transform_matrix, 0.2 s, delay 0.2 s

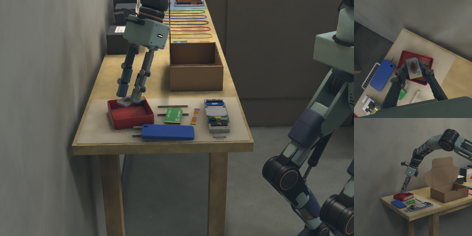R 730 -105 72, 40 10 -91, 26 -97 0, 39. Camera 1170 873 524, -45 -77 -44, -86 51 -1
matrix: 0.879 0.259 0.400 0.730 0.238 -0.966 0.103 -0.105 0.413 0.004 -0.911 0.072; gripper: 0.039

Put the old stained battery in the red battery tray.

matrix: 0.877 0.260 0.405 0.733 0.238 -0.966 0.103 -0.105 0.418 0.006 -0.909 0.035; gripper: 0.034
